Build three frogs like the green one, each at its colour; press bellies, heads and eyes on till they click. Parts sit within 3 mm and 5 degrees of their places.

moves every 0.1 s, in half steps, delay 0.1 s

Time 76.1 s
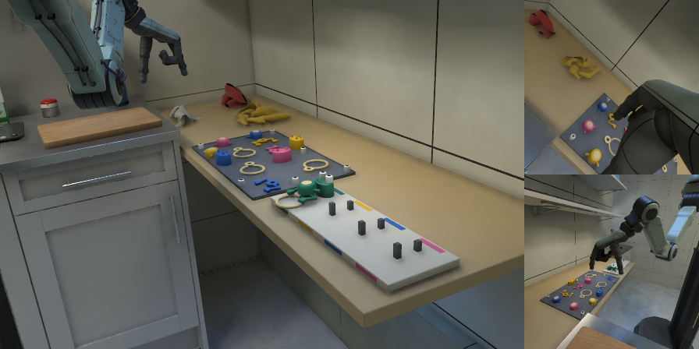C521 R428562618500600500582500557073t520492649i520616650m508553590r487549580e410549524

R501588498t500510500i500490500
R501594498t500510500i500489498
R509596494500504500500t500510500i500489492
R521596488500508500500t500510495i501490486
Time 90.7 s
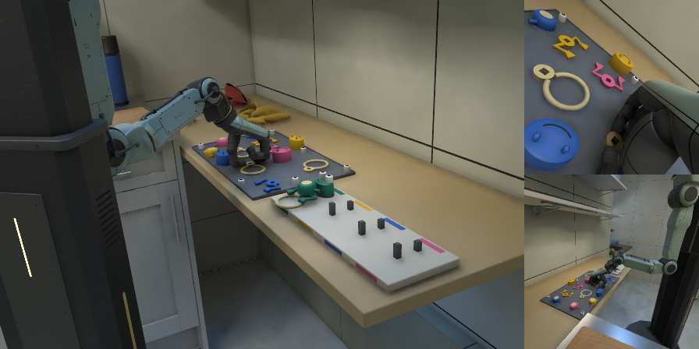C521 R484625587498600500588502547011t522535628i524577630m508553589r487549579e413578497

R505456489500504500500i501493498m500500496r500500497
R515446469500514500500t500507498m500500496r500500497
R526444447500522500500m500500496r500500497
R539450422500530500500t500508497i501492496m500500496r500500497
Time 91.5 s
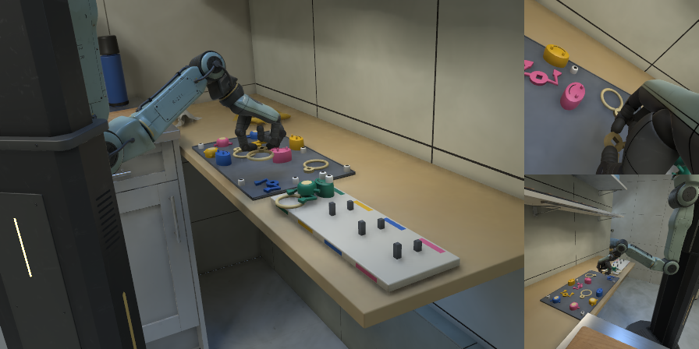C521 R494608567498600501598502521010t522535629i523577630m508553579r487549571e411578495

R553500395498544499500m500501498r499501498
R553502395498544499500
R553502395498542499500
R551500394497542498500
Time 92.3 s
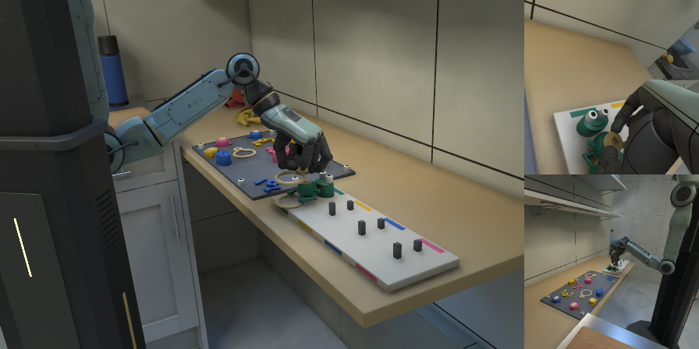C521 R519607517498600502589502454011t522535629i524577631m508554576r486551568e414578499

R545504407497538498500
R536514430498528499500
R524526453497518500500
R512528477496510499500
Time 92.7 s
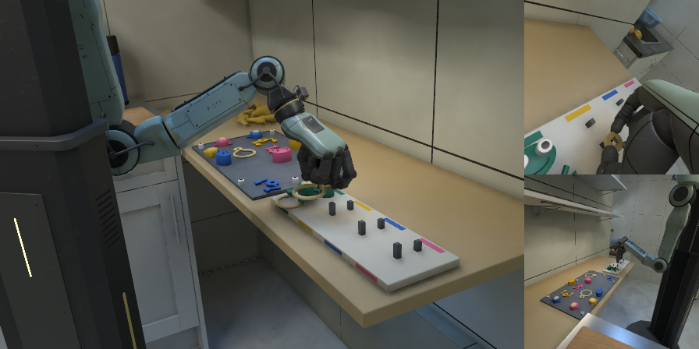C521 R529609498500600503573502432011t522535629i524577631m508554576r486551568e423578501

R505520493
R500510500
R500504500
hold
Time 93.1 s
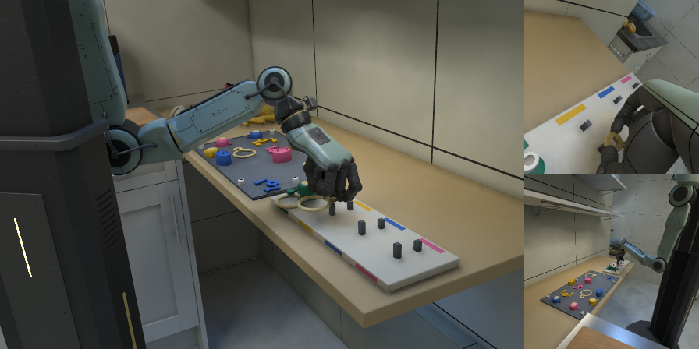C521 R530614495500600501570501429011t522535629i524577631m508554576r486551568e423578501

hold
R500502500499504502500
R500506500497506500500
R500508500497504500500
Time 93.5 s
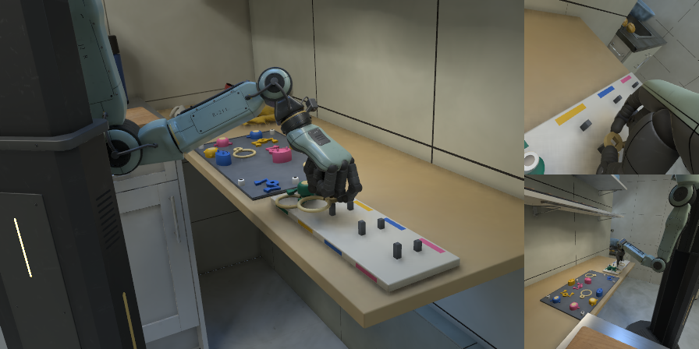C521 R530614495499600501569501428011t522535629i524577631m508554576r486551568e424578501

R500510500
R500514500
R500518500
R500518500
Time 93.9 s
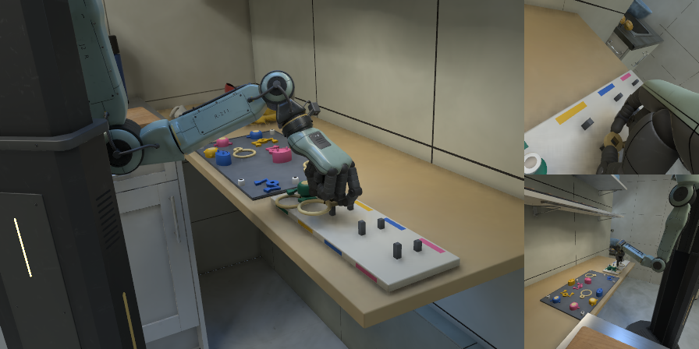C521 R530616495499600499568500427011t522535629i524577631m508554576r486551568e424578501

R500518500
R500518500
R500518500
R500510500
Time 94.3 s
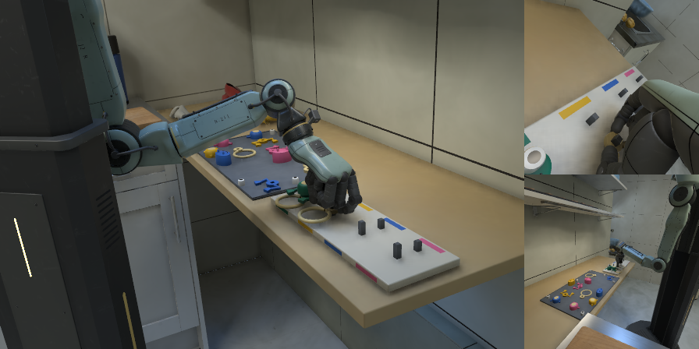C521 R530620494499600499568500427011t522535629i524577631m508554576r486551568e423578501

hold
R500500500
hold
Rt502508497i501492496r500501500
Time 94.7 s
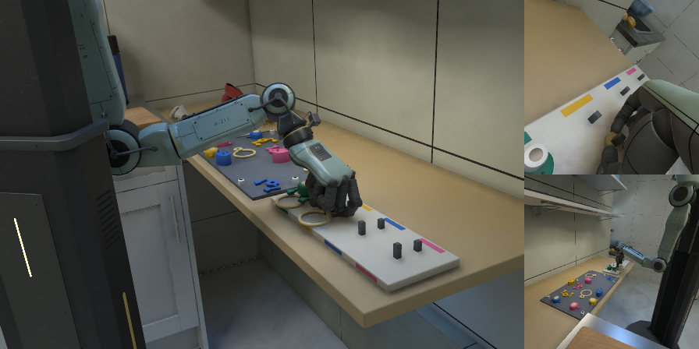C521 R530622494499600499568500427011t522535629i524577631m508554576r486551568e423578501

R500498500t500503499i500497499
Rt500499500i500501500r500499500
Rr500499500
Rt500499500i500501500
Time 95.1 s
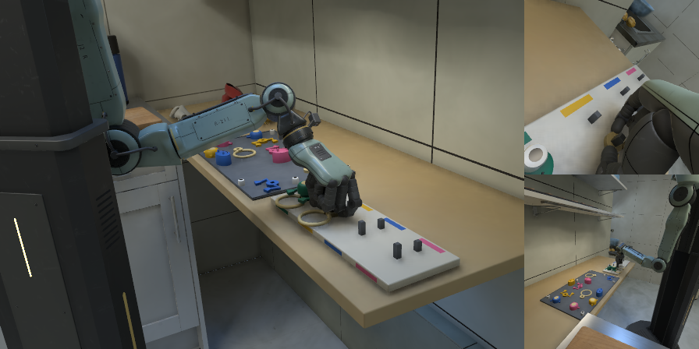C521 R530622494499600499568500427011t522535629i524577631m508554576r486551568e423578501

Rt500499500i500501500
Rt500496501i500503500
Rt500494500i499505500m500499504r500499503
Rt500496500m500499507r500499506
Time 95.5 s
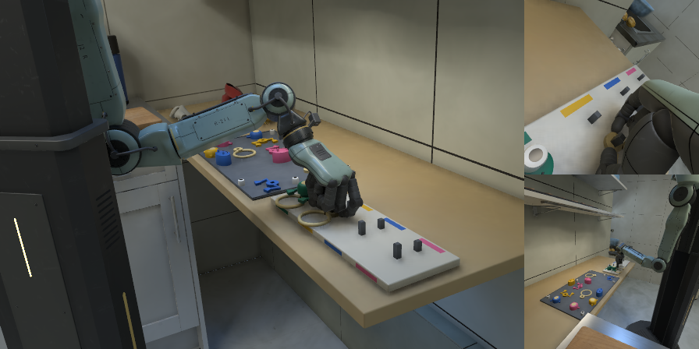C521 R530622494499600499568500427014t522533629i524579631m508554576r486550568e423578501

Rt500499499m500500507r501498509
R500494500m500500507
R500484500t500500499m500500506r500500505
R498466506500496500500t500497500i500503499m500499505r500500503
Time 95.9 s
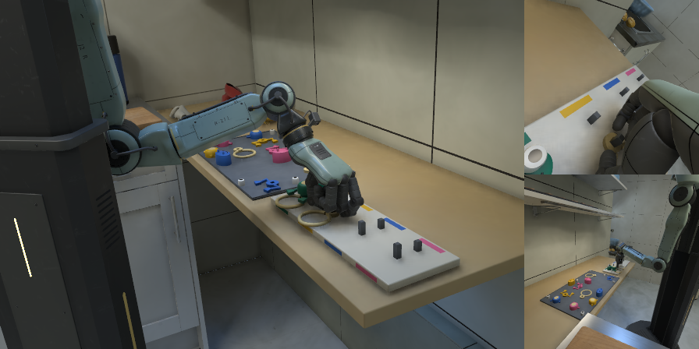C521 R530621494499600499568500427020t522529629i523583631m508553584r487548576e423578501

R496446517500490500500m500500503
R489440539500474500500m500500502
R482446566502458501500r500500501
R476464589502444501500
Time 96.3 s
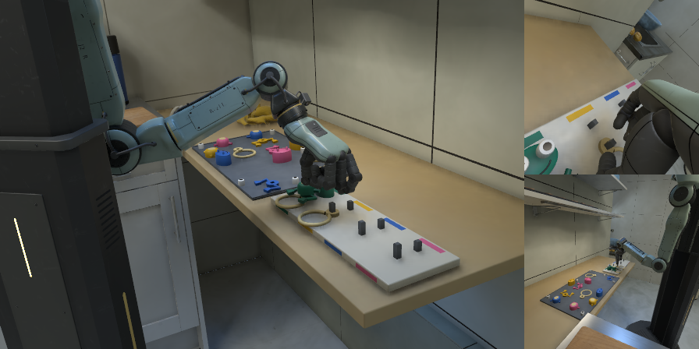C521 R529610501500600499578500438024t522527629i523586630m508553589r487548579e422578501

R474484602500434500500
R473498606502432501500
R473502606502432501500
R472502608502430501500
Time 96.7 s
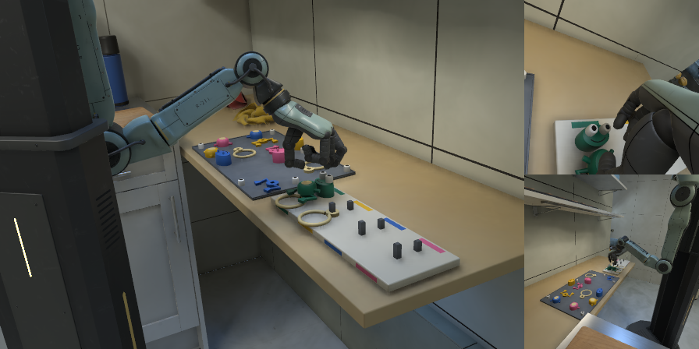C521 R524606520499600499597500475024t522526629i523586630m508553589r487548580e416578500

R472502608502430501500
R472502608503430502500
R472502608503430502500
R472500608503430502500
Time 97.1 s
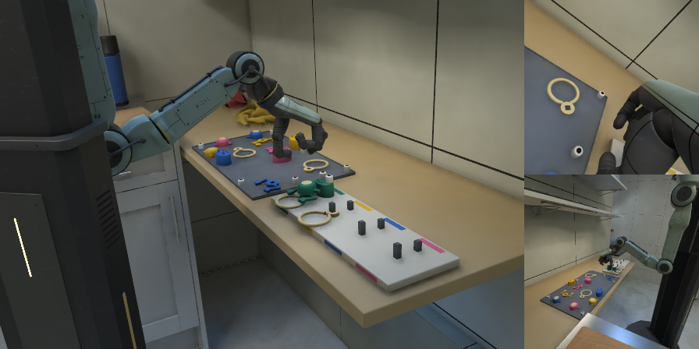C521 R517606547499600498594501535024t522526629i523586630m508553589r487548580e416578500

R474500609503430502500
R474502609503430502500
R472502608503430500500
R472502608502432501500
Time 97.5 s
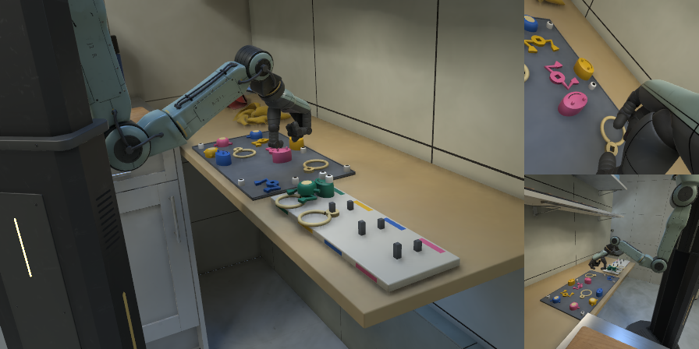C521 R511606571500600498563502578024t522526629i523586630m508553589r487548580e424577505

R472500608503432502500
R474500609503430502500
R475502607502430501500
R473500606500430503500
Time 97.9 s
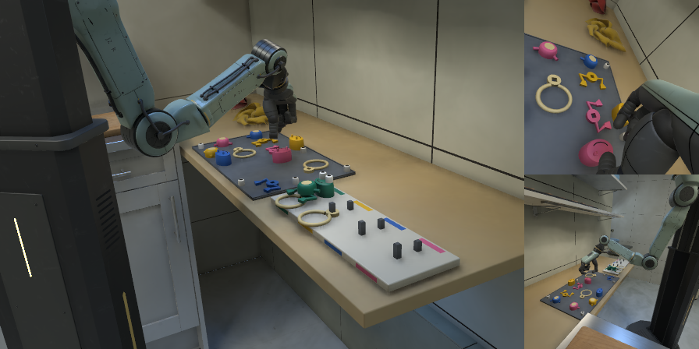C521 R504606595501600498514502599024t522526629i523586630m508553589r487548580e437574515

R472500608500432503500
R474500602502436501500
R476500591502442501500
R479504581502448501500
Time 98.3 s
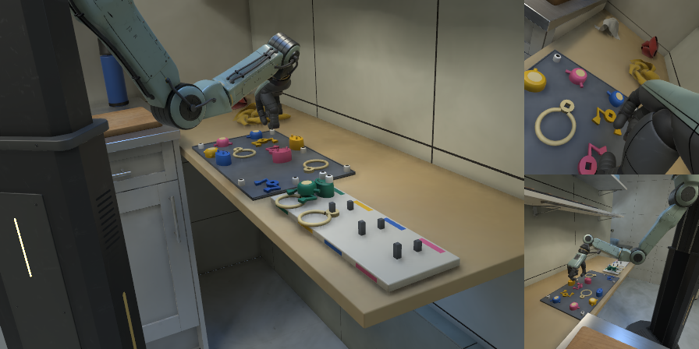C521 R499606618502600498464503593024t522526629i523586630m508553589r487548580e451566532

R483512569502456501500
R486520557502464501500
R487522552502468501500
R490528542502474501500
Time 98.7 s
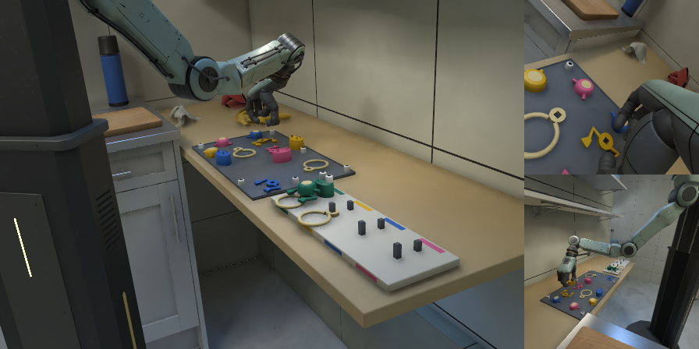C521 R495609631501600498438502579024t522526629i523586630m508553589r487548580e459554548

R491538530502480501500
R494544523501486498500
R498532513501492498500
R499520504
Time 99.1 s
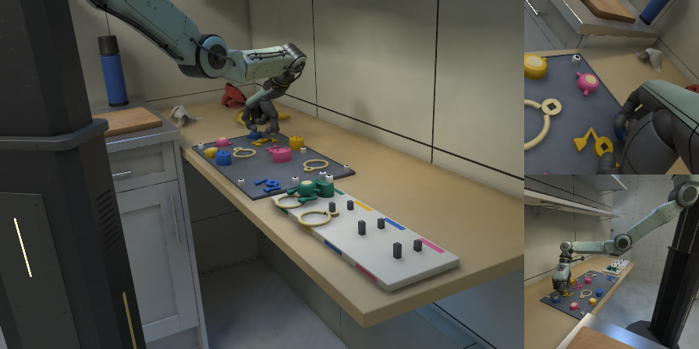C521 R493617639501600498426502567024t522526629i523586630m508553589r487548580e464544558

R500510500
hold
hold
R500512500
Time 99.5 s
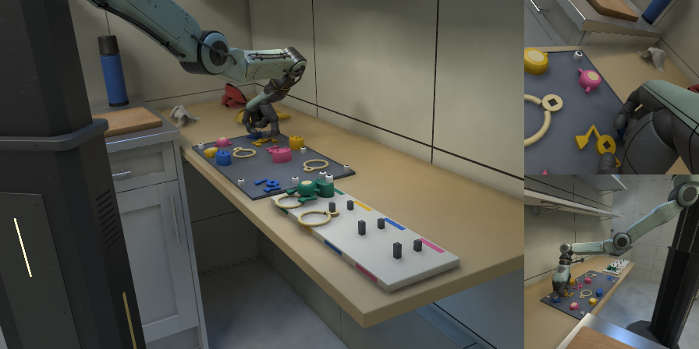C521 R493620639501600499425502566024t522526629i523586630m508553589r487548580e465542559

R497526500
R499528502
R500522500t500502500i500499500
R501512498t500505500i500495500
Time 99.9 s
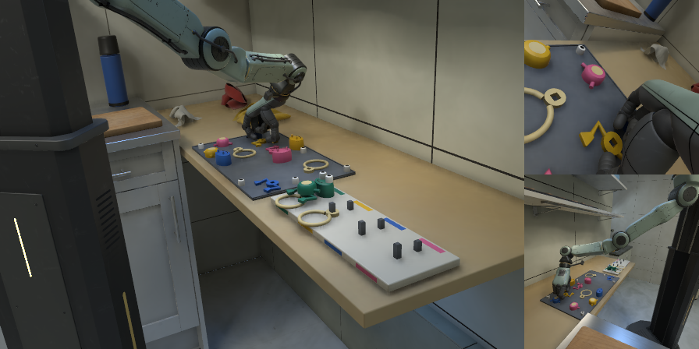C521 R493625639501600499425502566024t522526629i523586630m508553589r487548580e466540561

R500510497
Ri500496500
Rt500502500i500496500
Ri500496501
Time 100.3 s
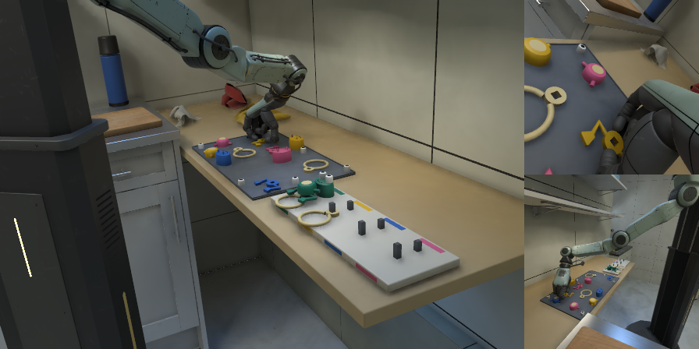C521 R493625639501600500425501566016t522531629i523581630m508553590r487548580e467539561

Rt500502500i500496500
Rt500500499i500499499
Rt501504498i501496497m500500497r500500497
Rt501508497i501492496m500499496r500500496
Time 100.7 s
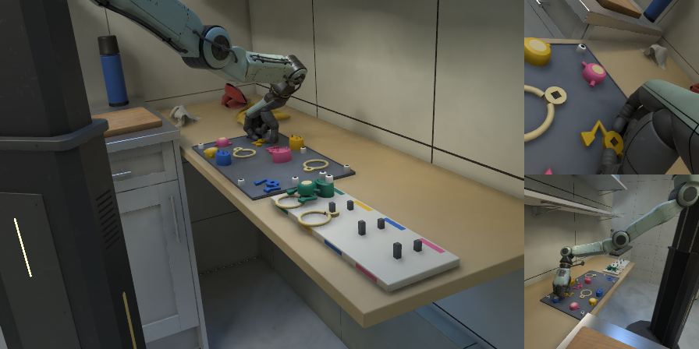C521 R493625639501600500425501566015t522532628i523579630m508553590r487548580e467539561

R500502497t501509497
R501496496t501510497i502490497m500500496r500500496
R503482490497504500500m500500496
R507468480500506500500t500506498i501492498m500500496r500500497
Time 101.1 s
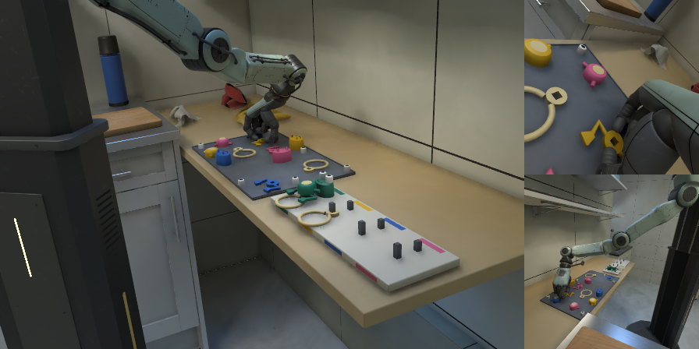C521 R493624639501600499425501567013t523533629i523578630m508552585r487548575e466540560

R505464472500508500500i500493497m500500496r500501497
R508464464500512500500t500507497i501492497m500500496r500501497
R511466454498514499500t501508496i502491496m500500496r500501497
R512466449497516500500t501509496i502490496m500500497r500501497
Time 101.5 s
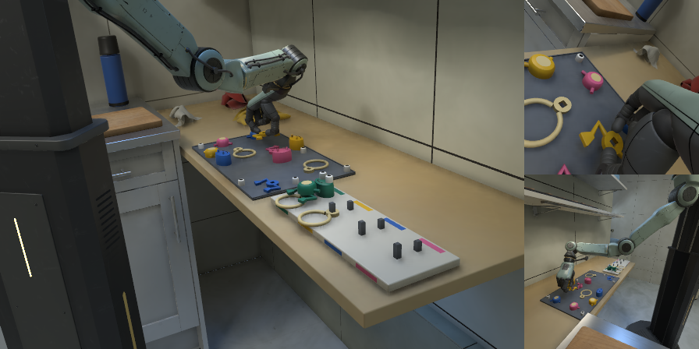C521 R495616632502600500431501572013t522533629i523578631m508552579r487549571e462550552

R514466443499518502500t501510496i502490495m500501497
R517464431500520500500r500501498
R520462421500524500500m500501499r500502499
R522470410499528502500
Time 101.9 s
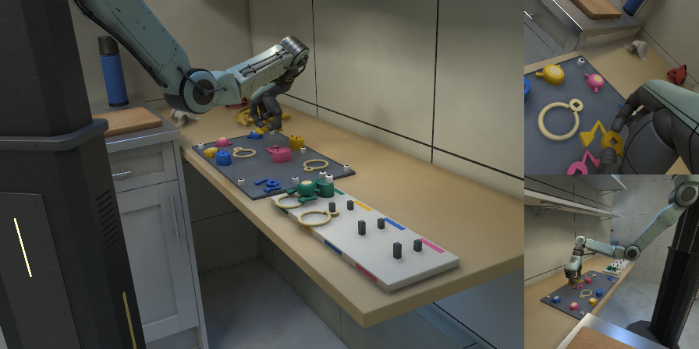C521 R498608618502600499442502582014t523533629i524578631m508553576r487551568e457559540

R524482401499530502500
R526494398497532500500
R527500397497532500500
R526500395500532500500
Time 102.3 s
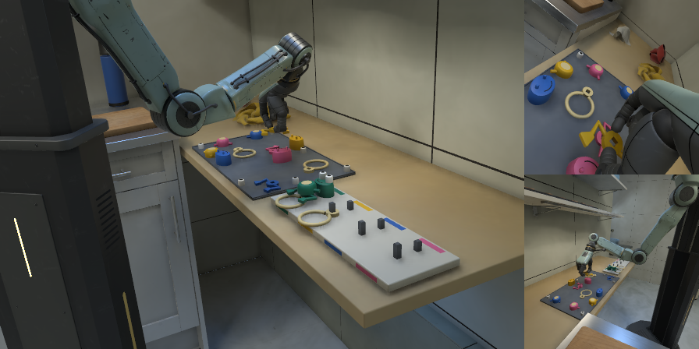C521 R504605597501600499463502593014t523533629i524578631m508554576r487552568e451568526

R526500395498534499500
R527500397497534500500
R527502397497532500500
R528502395498532499500
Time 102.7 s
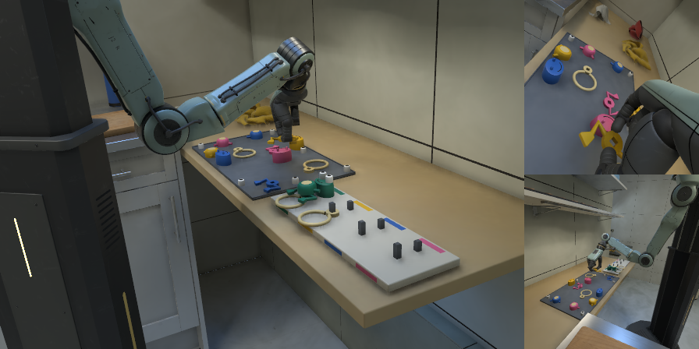C521 R509605577501600499485501599014t523533629i524578631m508554576r487552568e444573513

R527500394498532499500
R526500395497532500500
R526502395497534500500
R527502397497534500500
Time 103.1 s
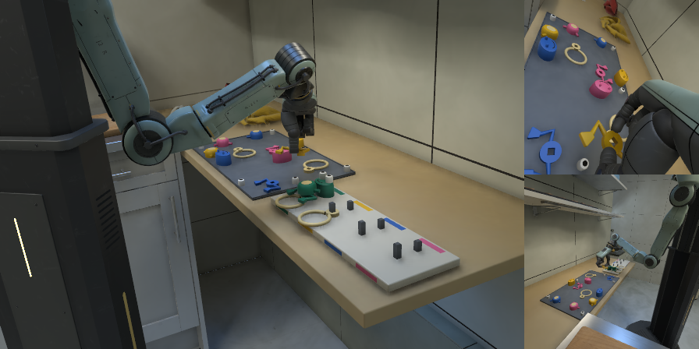C521 R515605554501600499509501600014t523533629i524578631m508554576r487552568e438575505

R527500397497532500500
R527500397498532499500
R526500395497534498500
R526500395496534499500
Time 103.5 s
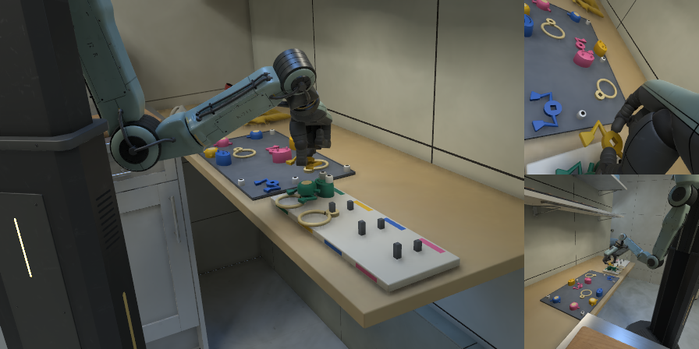C521 R522605528501600499537501593014t523533629i524578631m508554576r487552568e434576500

R527500397497532500500
R528502399498532499500
R525506403497530500500
R520520421497524500500
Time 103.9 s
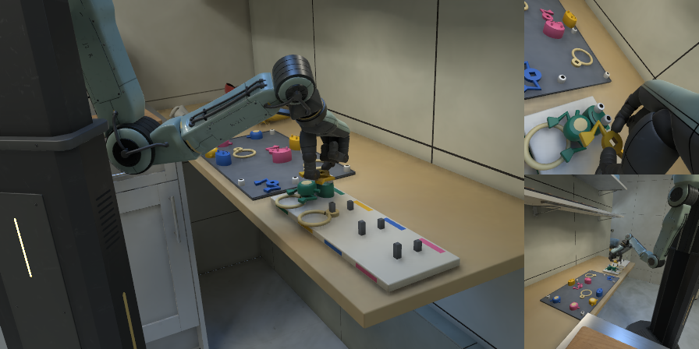C521 R528605505500600498559502581014t523533629i524578631m508554576r487552568e434576496

R515536444498518499500
R508538469498510499500
R502528487
R500516497i501490496
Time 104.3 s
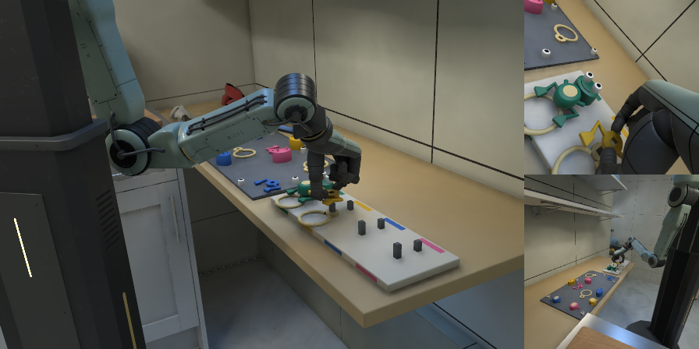C521 R530612495500600498567502574014t523533629i524578631m508554576r487552568e434576494

R500506500t500506497i501493497
R500500500498502499500t500504498i500495498
hold
hold
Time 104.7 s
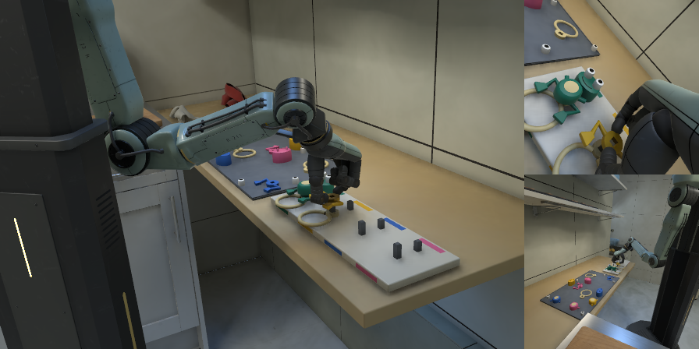C521 R530613495500600497568502573014t523533629i523578631m508554576r487552568e434576494

R500502500499498502500i501495498
R502506501498498503500
R502508501
R500508500
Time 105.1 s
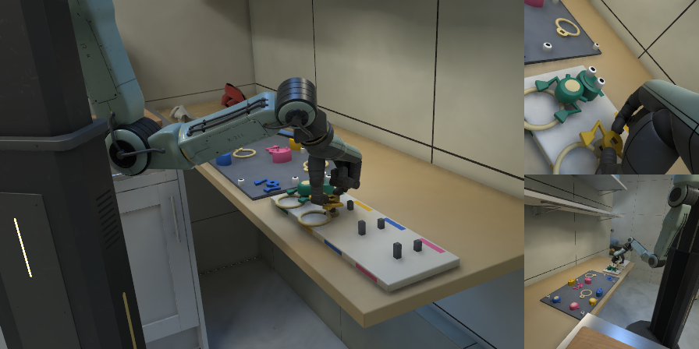C521 R530614495499600496567504574014t523533629i523578631m508554576r487552568e434576494

R498512499
R500516500
R500520500
R500520500
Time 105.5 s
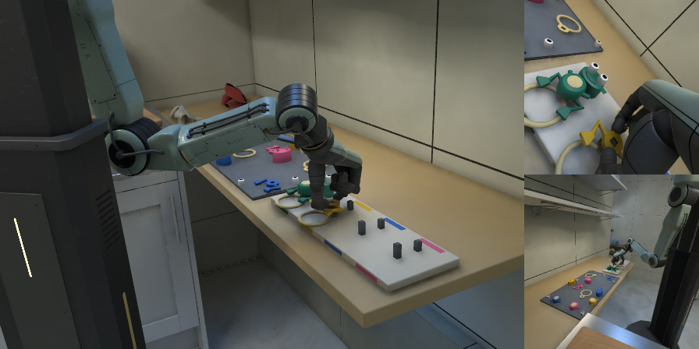C521 R530617495499600496567504574014t523533629i523578631m508554576r487552568e434576494

R500514500
R500506500
hold
hold
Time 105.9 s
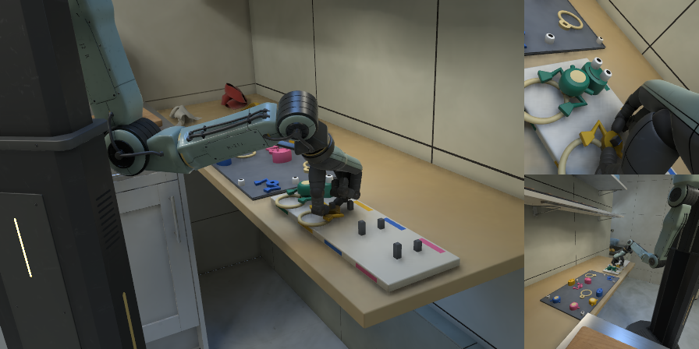C521 R530620495499600496567504574014t523533629i523578631m508554576r487552568e433576494

R500498500t500502499i501497499
Rt500501500i500499500
Rt500499500i500501500
hold
Rt500498500i500501500
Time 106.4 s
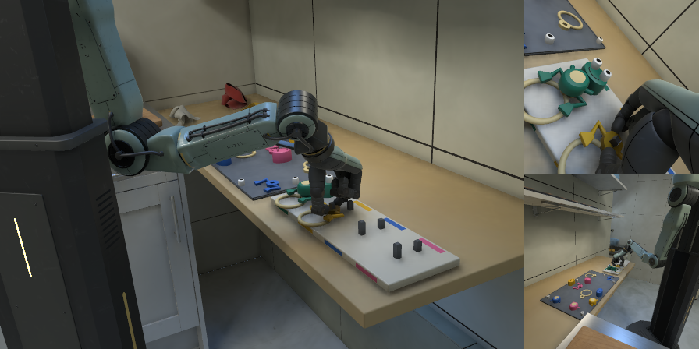C521 R530620495499600496567504574015t523532629i523579631m508554576r487552568e433576494

Ri500501500
Rt500496500i499504500
Rt500496500i499506500m500499505r500498504
Rm500498508r500499506
R500498500m500498509r500499506
R500492500m500500507r500499506
